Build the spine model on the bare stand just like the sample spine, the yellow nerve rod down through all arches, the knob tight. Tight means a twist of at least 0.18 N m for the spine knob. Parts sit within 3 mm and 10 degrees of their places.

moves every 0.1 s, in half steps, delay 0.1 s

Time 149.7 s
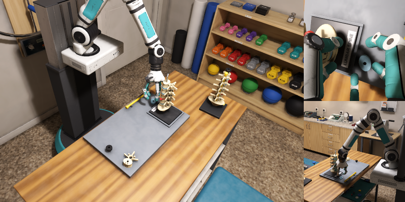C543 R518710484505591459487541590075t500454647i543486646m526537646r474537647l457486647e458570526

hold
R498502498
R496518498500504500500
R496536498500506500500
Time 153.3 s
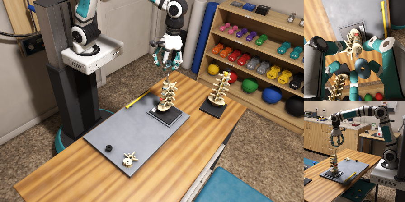C543 R527646467496600492535509593059t500463647i535489646m523530647r478529647l465488646e441563524

hold
Rr505500498
Rm495500499
hold
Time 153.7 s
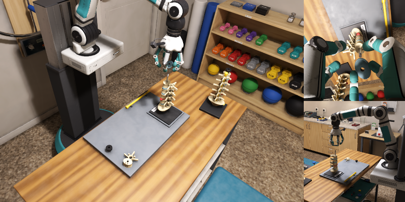C543 R527645467497600492536509593058t500463647i535489646m522529646r478530647l465488646e442564522

hold
R498500500
hold
Rm495500500
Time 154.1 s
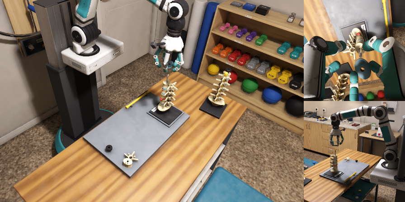C543 R527646467497600492536509593059t500463647i535489646m522530646r478530646l465488646e442564522

hold
Rm494500500r506499500
hold
hold
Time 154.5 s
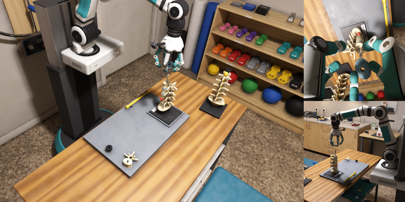C543 R527646467497600492536509593059t500463647i535489646m522530647r478530647l465488646e443564522

Rr506499499
hold
R496500500494504503500m494499498
R496504502486508504500
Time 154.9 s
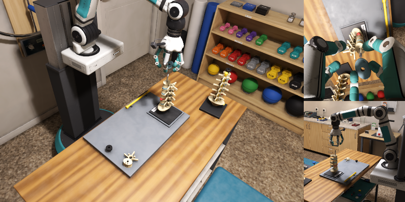C543 R527646467497600491536509593059t500463647i535489646m522531647r478530647l465488646e443564522

R496508504481514506500
R496512504475516511500
R496512504473518513500r507499498
R496514504473518511500m494499499
